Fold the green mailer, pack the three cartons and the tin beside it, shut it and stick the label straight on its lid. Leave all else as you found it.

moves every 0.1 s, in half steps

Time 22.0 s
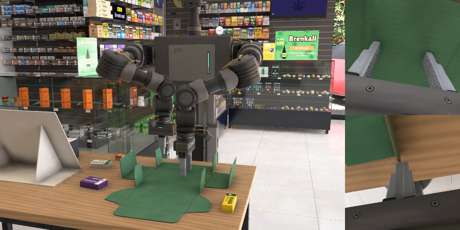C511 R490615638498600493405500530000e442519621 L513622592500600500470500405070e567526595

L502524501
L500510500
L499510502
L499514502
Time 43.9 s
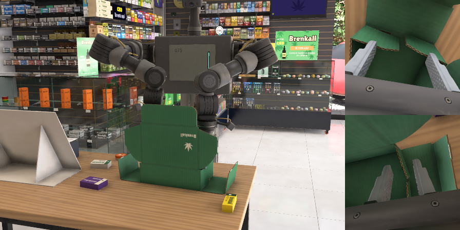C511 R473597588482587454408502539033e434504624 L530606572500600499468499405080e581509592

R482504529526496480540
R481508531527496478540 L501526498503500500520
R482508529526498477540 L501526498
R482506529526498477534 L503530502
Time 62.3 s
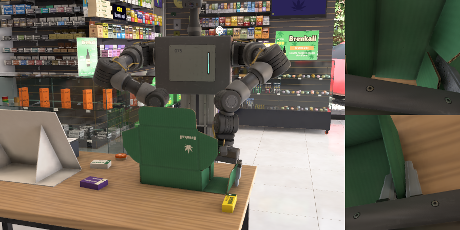C511 R477619588483589458408500538010e436527624 L543622572492600503408492539110e592516591

hold
hold
hold
R491534488489498504490
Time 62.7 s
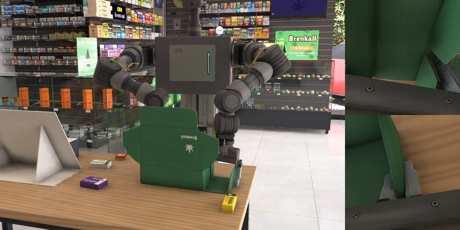C511 R477619588483589458407500538010e436527624 L543622572492600503408492539110e592516591

R491536488
hold
hold
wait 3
R493528487
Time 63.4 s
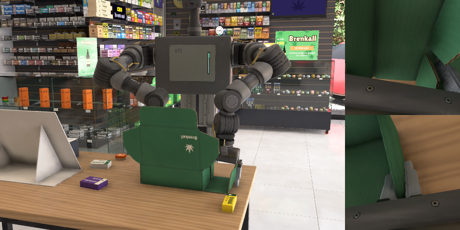C511 R477619588483589458407500538009e436527624 L543622572492600503408492539110e592516591

R493520487
R493514487
R491508488
R491506488
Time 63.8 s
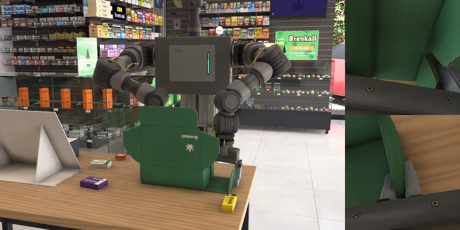C511 R477619587483589457407500537009e436527624 L543622571493600503408492539110e592516591

hold
R493514492
R493522492
R495528494
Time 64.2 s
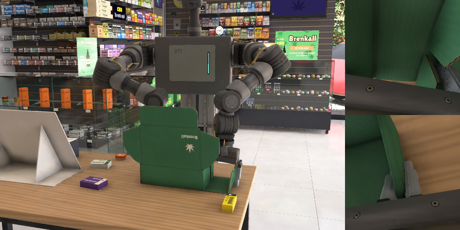C511 R477619587484589458407500537009e436527624 L543622571492600503408492539110e592516591

R495532494491500505508
R495534494
R495536494
R492538494
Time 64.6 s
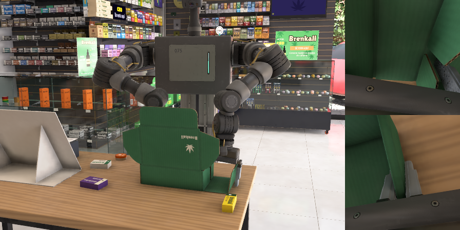C511 R477620587484589458407500537010e436527624 L543622571492600503408492539110e592516591

R492538494e510524500
R492538494e513524500
R492538494488500506500e514526501
hold
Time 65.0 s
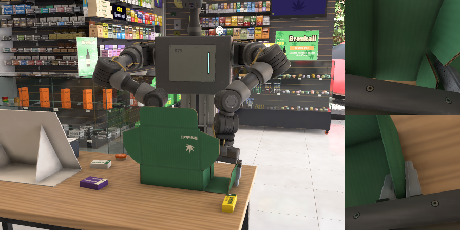C511 R477620587484590459407500537010e436526624 L543622572492600503408492539110e592516591

hold
hold
hold
L498506496500498500500
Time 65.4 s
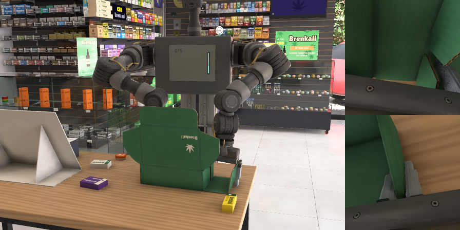C511 R477620587484590459407500537010e436526624 L543622571492600503408492539110e592516591

L496508502500492497500
L493510509499488492500
L486510512501490493500
L481506508
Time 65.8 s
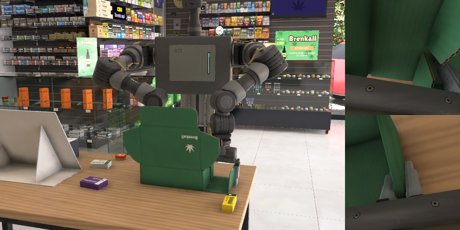C511 R477620587484590459407500537010e436526624 L542623573497600501406496534110e589516591

L483498502
R493536492 L487490500504498505500
L487476500504500511500
L484466501506500515500
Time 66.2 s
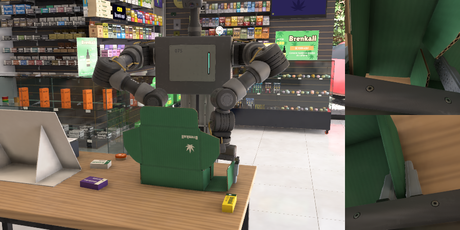C511 R477620587484590459407500536010e436526624 L541620574494600502406493533110e590515591

L482458501507500518500
L483460499507500521500
L499484494508500522500
L516512489508500522500
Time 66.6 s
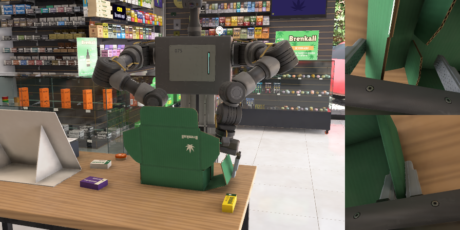C511 R477620587485590459407500536010e436526624 L541614574481598506408480533110e599512591

L517528488508500522500
L505528491508500522500
L491516498508500519500
L484500501505500516500
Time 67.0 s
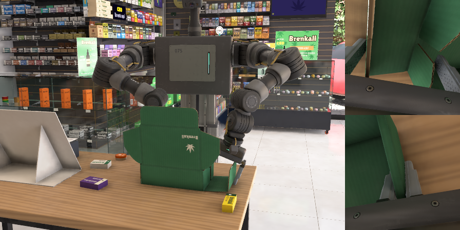C511 R477620587484590459407500536010e436526624 L542618574468594511411467532110e607518593

L486484499493496515500
L484472501481490515500e551490509
L478464503472488514500e551486512
L474462505470486512500e544486511
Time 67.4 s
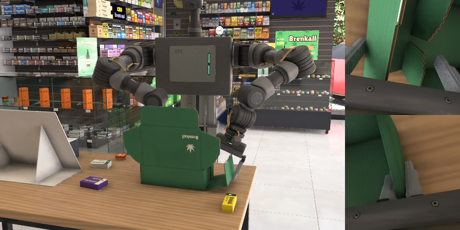C511 R477620587485590460407500536010e435527624 L540612574461592495412464531110e616517594

L465462503475488513500e527492508
L462468501479490511500e510494503
L455474493486492512500
L457482484490494513500
